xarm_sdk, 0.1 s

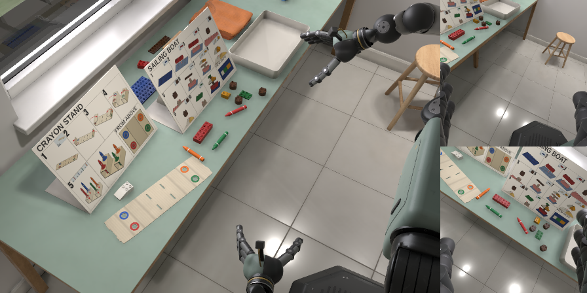R 469 -351 435, 74 14 -65, 44 -83 33, 126, tips 0 -75 145, 23 74 147, 0 74 147, -23 74 147. L 381 189 299, 18 -91 -38, -95 -26 15, 126, tips 0 76 145, 23 -74 147, 0 -74 147, -23 -74 147. Base. Camera 313 707 1336, 23 -56 -79, -91 -42 3
right.set_servo_cartesian([469.2, -350.9, 434.9, 153.5, -43.0, 46.8])
right.set_gripper_position(850)
right.move_thumb(0.0, -75.3, 145.1)
right.move_index(23.0, 73.6, 146.8)
right.move_middle(0.0, 73.6, 146.8)
right.move_ring(-23.0, 73.6, 146.8)
left.set_servo_cartesian([381.4, 189.1, 298.9, 158.2, -65.8, -54.9])
left.set_gripper_position(850)
left.move_thumb(0.0, 75.8, 144.9)
left.move_index(23.0, -74.1, 146.5)
left.move_middle(0.0, -74.1, 146.5)
left.move_ring(-23.0, -74.1, 146.5)
base.move(0.0, 0.0, 0.0)

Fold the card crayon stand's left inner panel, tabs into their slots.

right.set_servo_cartesian([469.5, -351.0, 435.2, 153.5, -43.0, 46.8])
left.set_servo_cartesian([381.5, 189.0, 299.2, 158.2, -65.8, -54.9])
